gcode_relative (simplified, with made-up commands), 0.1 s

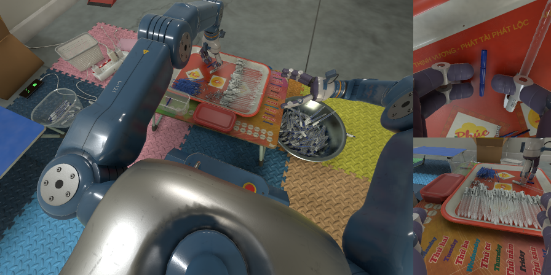R 606 -98 383, -18 96 -19, 98 20 7, 126, tips 0 -75 146, 12 74 147, -12 74 147. L 719 243 288, 4 0 -100, -40 -91 -2, 17, tips 0 18 129, 12 -16 130, -12 -16 130. Camera 122 23 854, 37 15 -92, 37 -93 -1

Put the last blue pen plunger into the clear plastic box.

T2 G91 G1 X-0.8 Y0.0 Z-1.2 A0.0 B0.0 C0.0 S17.4
